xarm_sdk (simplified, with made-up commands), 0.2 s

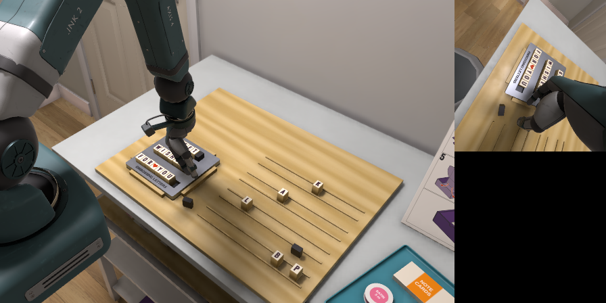R 446 86 883, -7 -55 -83, 29 79 -55, 18, tips 15 23 125, 16 70 125, 6 44 74. Base. Camera -41 -484 1627, 54 50 -68, 67 -74 -1
arm.set_servo_cartesian([446.0, 86.2, 883.4, -146.6, 5.8, 163.6])
arm.set_gripper_position(163)
arm.move_thumb(15.3, 23.5, 124.8)
arm.move_index(15.7, 70.3, 125.2)
arm.move_middle(6.1, 43.5, 74.1)
base.move(0.0, 0.0, 0.0)

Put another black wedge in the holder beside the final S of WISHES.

arm.set_servo_cartesian([428.8, 74.6, 883.0, -155.5, 9.7, 140.5])
arm.set_gripper_position(162)
arm.move_thumb(15.4, 23.7, 124.8)
arm.move_index(15.5, 70.7, 125.1)
arm.move_middle(5.9, 43.7, 73.6)
